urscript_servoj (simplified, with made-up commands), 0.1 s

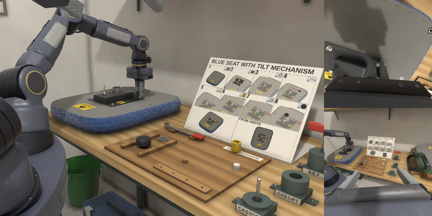R joints 28 -22 -22 100 44 95 79, 283 -345 415, 62 67 -41, 75 -66 5, 110. L joints 51 38 29 67 -37 72 27, 474 540 89, 0 0 -100, 72 -70 0, 7. Torso joints 427. Base. Camera 248 -724 391, 24 93 -28, 97 -25 0
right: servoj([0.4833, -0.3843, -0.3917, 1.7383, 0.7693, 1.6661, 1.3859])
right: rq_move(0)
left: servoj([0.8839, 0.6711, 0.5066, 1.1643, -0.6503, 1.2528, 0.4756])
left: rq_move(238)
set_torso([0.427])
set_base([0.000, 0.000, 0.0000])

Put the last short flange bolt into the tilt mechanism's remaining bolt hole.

left: servoj([0.9168, 0.6820, 0.5701, 1.1726, -0.6947, 1.2623, 0.0422])
left: rq_move(254)
set_base([0.000, 0.000, 0.0002])
